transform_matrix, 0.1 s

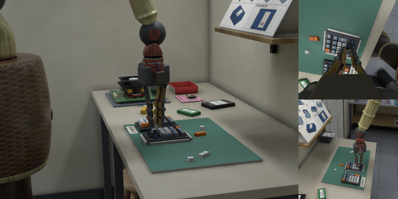R 524 -71 72, 0 0 -100, -97 -23 0, 15. Base. Camera 131 -1502 483, 25 94 -23, 96 -26 -3
matrix: 0.232 -0.973 0.000 0.524 -0.973 -0.232 0.000 -0.071 0.000 0.000 -1.000 0.072; gripper: 0.015
base: 0.000 0.000 0.000

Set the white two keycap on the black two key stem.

matrix: 0.024 -1.000 -0.001 0.525 -1.000 -0.024 0.000 -0.069 0.000 0.001 -1.000 0.070; gripper: 0.013
